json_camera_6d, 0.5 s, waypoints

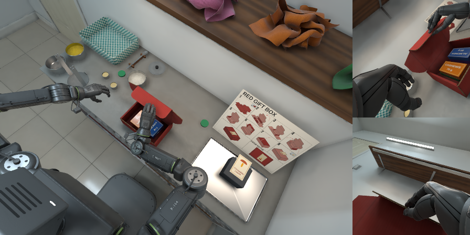R -140 -54 827, 7 -74 67, 25 -63 -73, 4, tips 13 29 105, 18 44 106, 5 47 105, -11 49 104, -23 46 94. L -367 -99 864, 13 25 96, -80 60 -5, 36, tips 13 -15 104, 18 -63 105, 3 -64 106, -10 -64 102, -23 -66 92. Base. Camera 967, 8 -40 -91
{"right": {"position": [-0.140, -0.054, 0.827], "rotation": [-0.964, -0.225, -0.142, 0.255, -0.633, -0.731], "gripper": 0.004, "thumb": [0.013, 0.029, 0.105], "index": [0.018, 0.044, 0.106], "middle": [0.005, 0.047, 0.105], "ring": [-0.011, 0.049, 0.104], "little": [-0.023, 0.046, 0.094]}, "left": {"position": [-0.367, -0.099, 0.864], "rotation": [0.592, 0.756, -0.279, -0.796, 0.603, -0.053], "gripper": 0.036, "thumb": [0.013, -0.015, 0.104], "index": [0.018, -0.063, 0.105], "middle": [0.003, -0.064, 0.106], "ring": [-0.010, -0.064, 0.102], "little": [-0.023, -0.066, 0.092]}, "base": [0.000, 0.000, 0.000]}

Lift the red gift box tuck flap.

{"right": {"position": [-0.138, -0.045, 0.866], "rotation": [-0.944, -0.271, -0.189, 0.329, -0.710, -0.622], "gripper": 0.030, "thumb": [0.014, 0.016, 0.103], "index": [0.018, 0.061, 0.106], "middle": [0.004, 0.064, 0.105], "ring": [-0.010, 0.065, 0.102], "little": [-0.023, 0.069, 0.090]}, "left": {"position": [-0.365, -0.106, 0.863], "rotation": [0.602, 0.749, -0.275, -0.788, 0.613, -0.057], "gripper": 0.036, "thumb": [0.012, -0.016, 0.105], "index": [0.018, -0.063, 0.105], "middle": [0.003, -0.064, 0.106], "ring": [-0.010, -0.064, 0.102], "little": [-0.024, -0.066, 0.092]}, "base": [0.000, 0.000, 0.000]}
